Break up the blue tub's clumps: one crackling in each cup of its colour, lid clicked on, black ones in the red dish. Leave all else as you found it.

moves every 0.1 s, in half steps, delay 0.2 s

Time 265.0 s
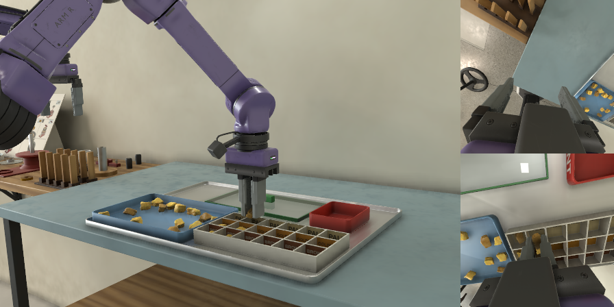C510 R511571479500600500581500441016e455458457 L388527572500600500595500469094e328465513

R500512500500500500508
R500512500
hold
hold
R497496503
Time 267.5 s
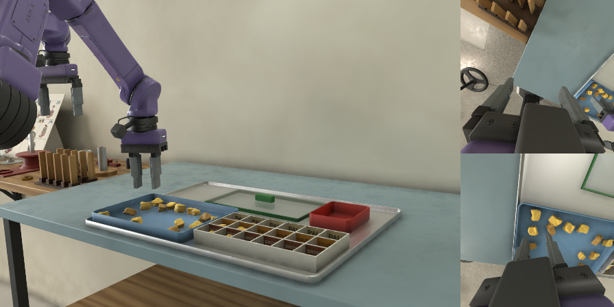C510 R450565524500600500597500476035e418453471 L388527572500600500595500469094e328465513

hold
hold
R502526501500490500503
R502552501500482500500
R502568501500482500500
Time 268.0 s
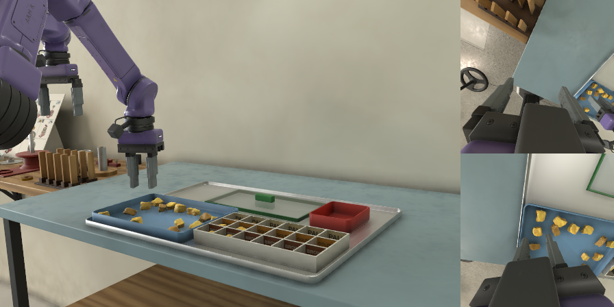C510 R449566524500600501597500476035e418454472 L388527572500600500595500469094e328465513

R502564501500488500497
R502546501
R500528500500498500497
hold
R498506499500500500497
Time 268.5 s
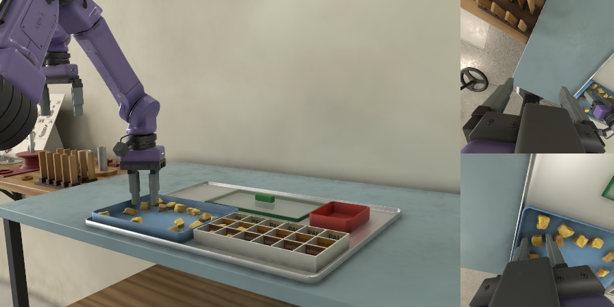C510 R450576525500600500599500485035e422458477 L388527572500600500595500469094e328465513

hold
R500502500500500500497
hold
R501500498500500500497
hold
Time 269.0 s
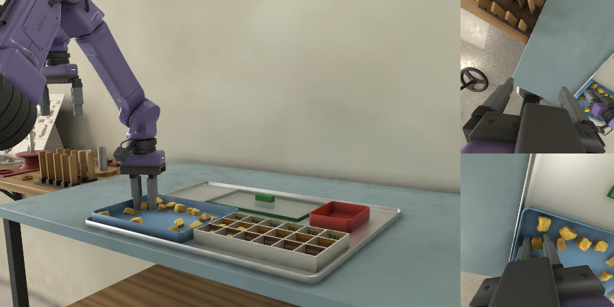C510 R449578525500600500599500485026e423459478 L388527572500600500595500469094e328465513

R500498500500500500497
R500498500
R500494500
R500472500500500500497
R507450494
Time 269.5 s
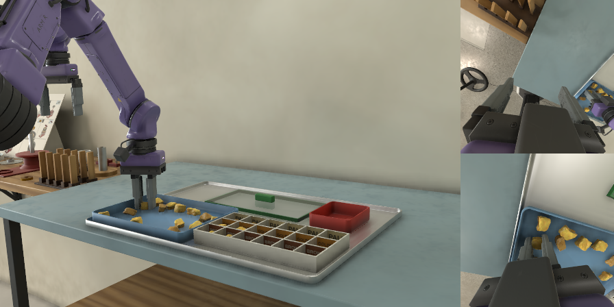C510 R450578525500600500599500485021e423459477 L388527572500600500595500469094e328465513

R531438471500504500500
R560442444500510500500
R587460420500516500500e529468453
R602480409500520500500e540478458
R606494404500522500500
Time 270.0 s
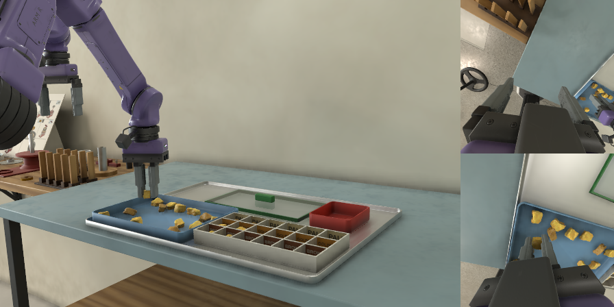C510 R455569519500600500598500482020e424453469 L388527572500600500595500469094e328465513

R607500402498524499500
R607500402498524499500
R607500400498524499500
R609500401498524499500
R609500401498524499500
